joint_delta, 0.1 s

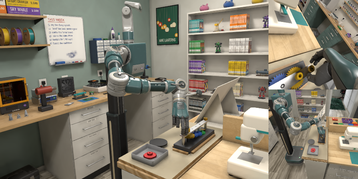R joints 63 46 -82 102 36 -99 114, 543 -228 119, -1 -1 -100, 53 -85 0, 32, tips 15 23 124, 24 70 126, 6 71 125, -10 41 66, -21 39 59. Torso joints 837. Base. Camera 990 -1192 550, -59 78 -20, 80 60 -5

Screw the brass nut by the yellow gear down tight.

R514567466555473641358501t500500500i500500500m500500500r500499500l500500501 T501
